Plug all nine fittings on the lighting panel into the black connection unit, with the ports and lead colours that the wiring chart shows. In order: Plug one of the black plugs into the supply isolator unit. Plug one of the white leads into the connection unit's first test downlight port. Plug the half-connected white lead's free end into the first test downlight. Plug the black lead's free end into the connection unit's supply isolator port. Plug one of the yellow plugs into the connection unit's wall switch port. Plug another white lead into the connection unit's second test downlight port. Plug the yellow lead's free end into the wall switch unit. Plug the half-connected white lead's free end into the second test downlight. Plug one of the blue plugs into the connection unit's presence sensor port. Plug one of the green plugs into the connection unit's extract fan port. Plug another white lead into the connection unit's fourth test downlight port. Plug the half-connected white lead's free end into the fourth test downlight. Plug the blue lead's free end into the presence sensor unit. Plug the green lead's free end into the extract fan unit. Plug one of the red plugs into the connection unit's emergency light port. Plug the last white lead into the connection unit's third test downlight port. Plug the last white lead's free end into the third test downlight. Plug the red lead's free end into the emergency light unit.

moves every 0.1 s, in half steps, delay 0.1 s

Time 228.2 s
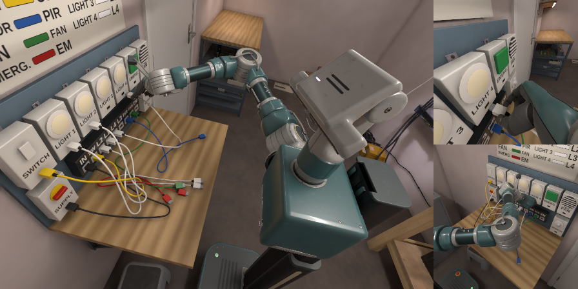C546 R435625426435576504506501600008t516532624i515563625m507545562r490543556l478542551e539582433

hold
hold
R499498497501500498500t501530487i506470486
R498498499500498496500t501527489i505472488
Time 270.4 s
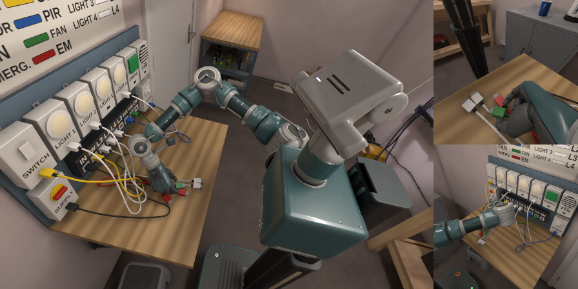C546 R486680361541585534534520408018t515522625i516568625m507544575r490540566l479539559e507596414

Ri499504500
hold
Ri498507501
Ri498508502
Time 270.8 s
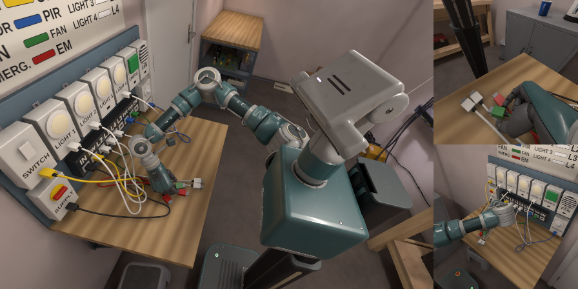C546 R486680361541585533534520408018t515522625i516566624m507544575r490540566l479539559e507596414

Ri498509502
Ri498510502
R504506500504498502500
R504508500505500504500i498511502
R507508499507500505500i498512502
R506508501508500506500
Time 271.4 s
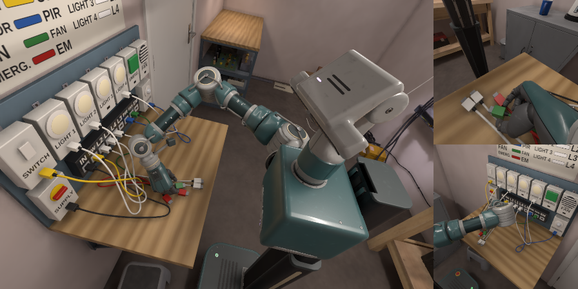C546 R486680361540585535534521408018t515522625i516566624m507544575r490540566l479539559e507596414

R506510501508500508500i497514502
R506512501508500508500i497514502
R506512501508500506500i497516502
R506514502508500506500
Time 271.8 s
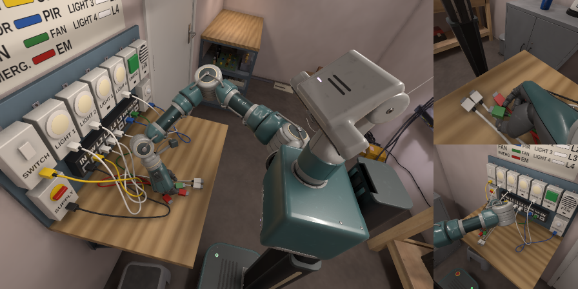C546 R486680361536585538533527409018t515522625i516566625m507544575r490540566l479539559e507594413

R507514503508500506500i497517502
R507516503508500506500i496518502
Ri496519501
Ri496520501
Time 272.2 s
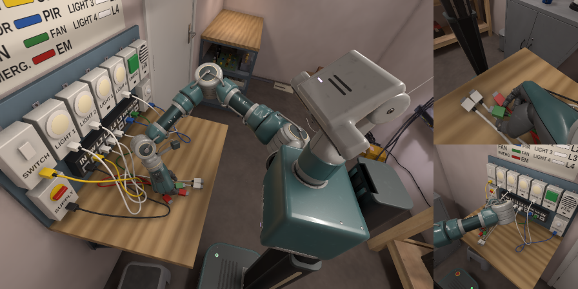C546 R486680360534585541531531410018t515522625i516566625m507544575r490540566l479539559e507592413

Ri496521501
Ri496522501
R505514504i495523501
R506506502i495523501
R506498502i495524501
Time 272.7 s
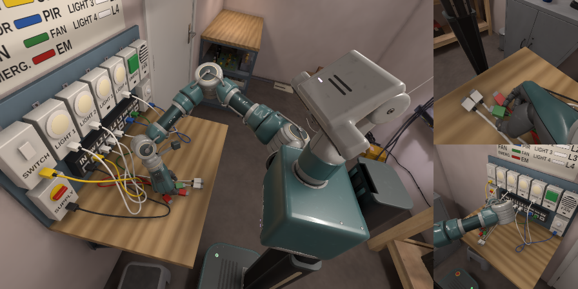C546 R486680361534585541531531410019t515522625i516568624m507544575r490540566l479539559e507592413

R505492498
R505490493
R505494493
R506500496502500501500i498511500
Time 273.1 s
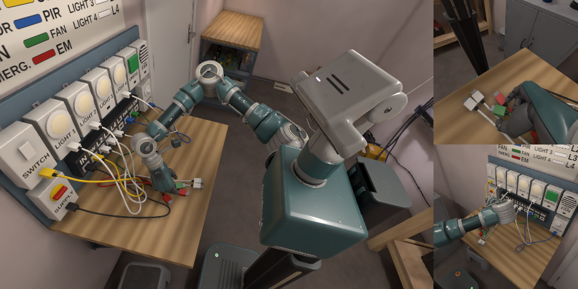C546 R486677361533584542531532411027t515522625i512584626m507544575r490540566l479539559e507590414

R504510500i500503500
R503514499i501492501
R503520499i502489500
R501526503i502487500
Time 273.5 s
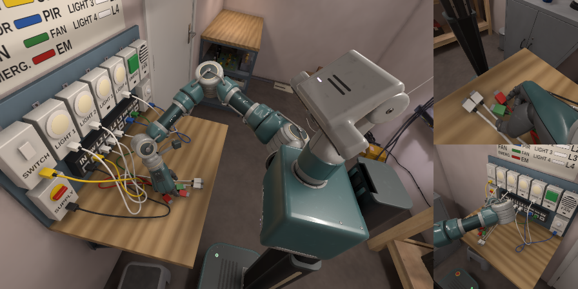C546 R486679360533585541531532410026t515522625i514582626m507544575r490540566l479539559e507591413

R500522504i501490499
Ri501491499
Ri501493499
Ri500497500
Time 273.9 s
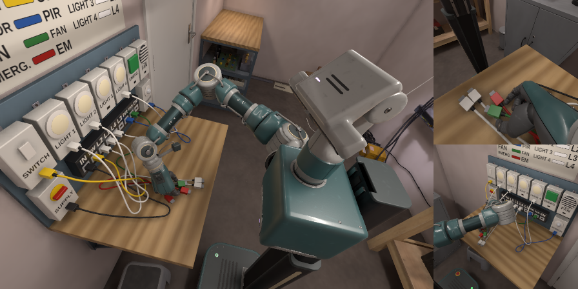C546 R486682361533584542531532411020t515523625i515571625m507544575r490540566l479539559e507593413

hold
Ri500501500
R501500498
hold
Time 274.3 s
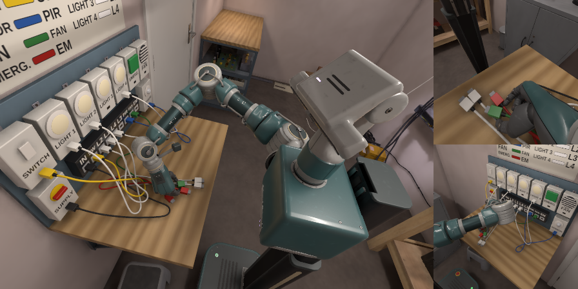C546 R486681361533584542531533411020t515523625i515571625m507544575r490540566l479539559e507593413

hold
R502488496
R503478499
R507476503496500498500
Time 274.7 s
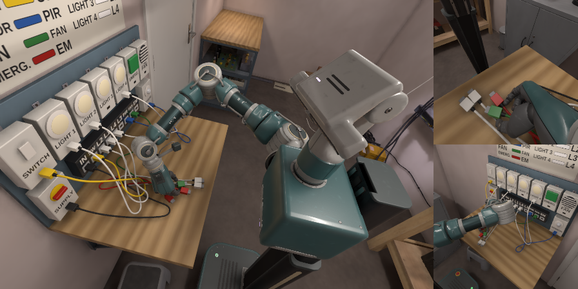C546 R486679361533584543531533411020t515523625i515571625m507544575r490540566l479539559e507591413

R513484510493500495500
R520492515491500490500
R524498519490498489500
R526502520488498488500
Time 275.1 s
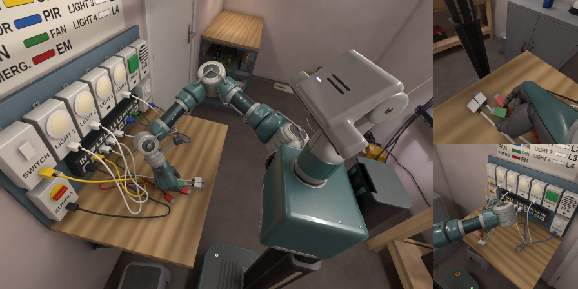C546 R490677364538585537533525409020t515523625i515571625m507544575r490540566l479539559e511592417

R526504520489500486500
R521508516491500490500
R516514509496500494500
R507518503499500497500
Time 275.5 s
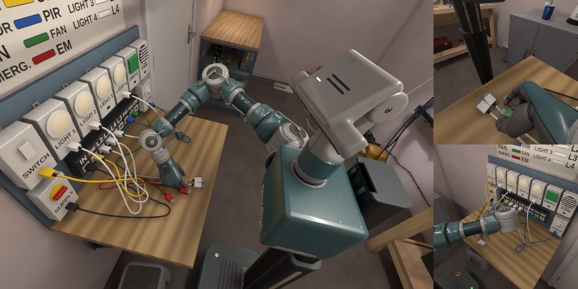C546 R494679367543584532535517408020t515523625i515571625m507544575r490540566l479539559e514596421

R503520499e493508495
R501514498e495500496
R502506496
R500500489
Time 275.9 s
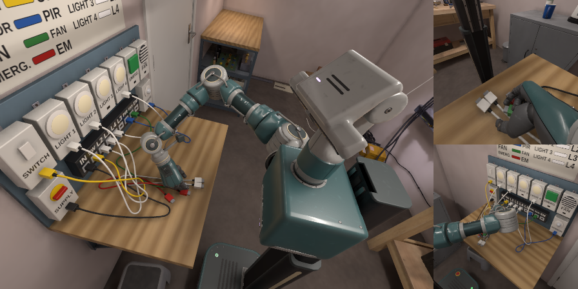C546 R494682368544584532535517408020t515523625i515571625m507544575r490540566l479539559e513596420

R497498481
R492498477
R486498477
R480496480
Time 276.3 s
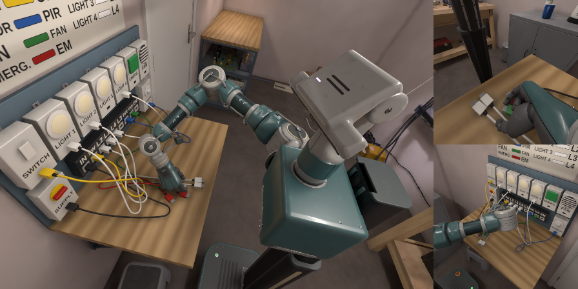C546 R493682364544584532535517408020t515523625i515571625m507544575r490540566l479539559e510597417

R477496488
R478496495
R485498500
R491498500
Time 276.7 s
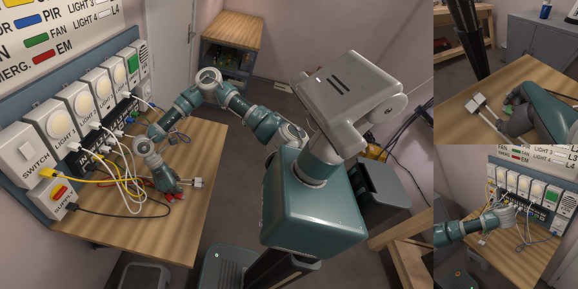C546 R488681363544584532535517408020t515523625i515571625m507544575r490540566l479539559e508597415

hold
hold
hold
R503500497499500502500
R503500497497500503500
